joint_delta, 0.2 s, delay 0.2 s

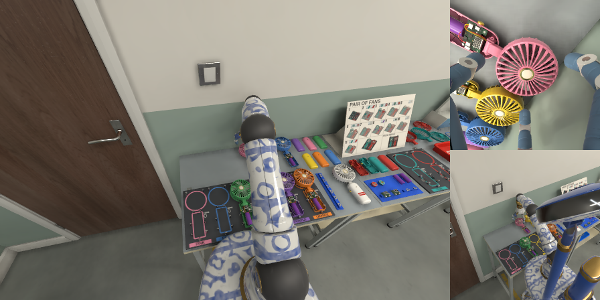R joints 3 55 -18 61 15 65 -20, 665 -127 71, 0 -2 -100, 100 1 0, 106, tips 0 -61 147, 53 30 147, -53 30 147. Torso joints 503. Base. Camera 41 135 730, 67 -14 -73, -20 -98 0

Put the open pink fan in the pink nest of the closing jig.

R502509502495501494500501t500500500i500500500m501499500 B500500500
